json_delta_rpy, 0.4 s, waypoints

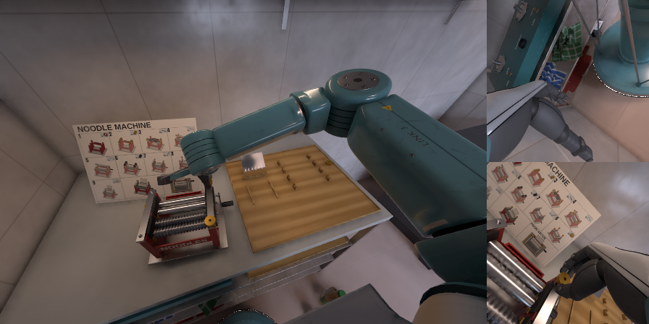R 493 -15 971, 0 -1 -100, 100 -6 0, 22, tips 15 29 125, 25 64 126, 6 66 126. L 25 337 610, -38 27 -89, -88 21 43, 96, tips 15 12 123, 21 -106 124, 4 -106 125. Base. Head -17 43. Camera 150 -25 1360, 69 -22 -69, -30 -95 0

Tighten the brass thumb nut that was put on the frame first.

{"right": {"position": {"x": -0.5, "y": 1.0, "z": -0.6}, "rotation": {"roll": 0.1, "pitch": 0.1, "yaw": -5.6}, "grip": 0.03, "thumb": {"thumb_x": 3.2, "thumb_y": 30.9, "thumb_z": -12.6}, "index": {"index_x": -2.8, "index_y": -17.3, "index_z": -6.3}, "middle": {"middle_x": -1.0, "middle_y": -14.0, "middle_z": -6.7}}, "left": {"position": {"x": 0.0, "y": -0.2, "z": 0.1}, "rotation": {"roll": -0.5, "pitch": -0.6, "yaw": -0.3}, "thumb": {"thumb_x": 0.0, "thumb_y": -0.1, "thumb_z": 0.0}}, "base": {"forward": -0.3, "left": -0.3, "turn_left": 0.0}}
